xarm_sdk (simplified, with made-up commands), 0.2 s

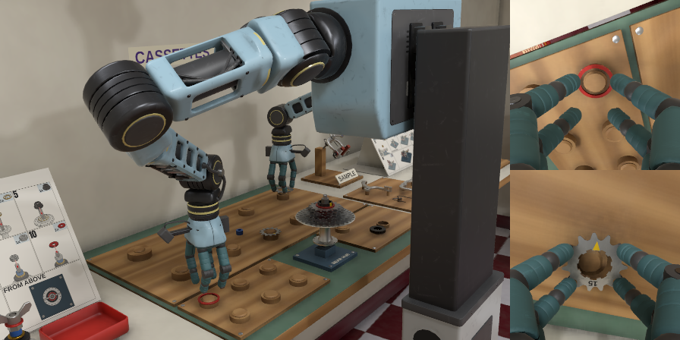R 574 -319 46, -1 0 -100, -28 96 0, 38, tips 19 -27 131, 19 27 131, -19 26 131, -19 -27 131. L 282 270 54, 0 0 -100, 94 -34 0, 25, tips 19 21 131, 19 -21 131, -19 -21 131, -19 21 131. Base. Camera -427 887 530, 66 -71 -27, -74 -67 -4
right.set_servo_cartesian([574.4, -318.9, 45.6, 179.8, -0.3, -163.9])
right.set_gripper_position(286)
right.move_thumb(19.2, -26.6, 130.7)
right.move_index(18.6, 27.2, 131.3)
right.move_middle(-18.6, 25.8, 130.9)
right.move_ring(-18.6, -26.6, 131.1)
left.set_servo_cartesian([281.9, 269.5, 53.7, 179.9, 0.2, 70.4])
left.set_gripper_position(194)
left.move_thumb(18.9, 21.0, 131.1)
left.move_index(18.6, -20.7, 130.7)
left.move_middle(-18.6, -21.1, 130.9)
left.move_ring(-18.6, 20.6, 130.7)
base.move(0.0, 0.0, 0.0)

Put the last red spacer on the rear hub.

right.set_servo_cartesian([540.2, -293.6, 75.7, 179.7, -0.1, -164.7])
right.set_gripper_position(174)
right.move_thumb(18.9, -18.2, 128.8)
right.move_index(18.6, 12.7, 127.5)
right.move_middle(-18.6, 12.5, 127.1)
right.move_ring(-18.6, -11.8, 127.1)
left.set_servo_cartesian([281.8, 269.5, 53.7, 179.9, 0.2, 70.4])
left.move_thumb(18.8, 21.0, 131.2)
left.move_index(18.6, -21.0, 130.7)
left.move_middle(-18.6, -21.4, 131.0)
left.move_ring(-18.6, 21.0, 130.8)
base.move(-0.1, 0.0, 0.0)
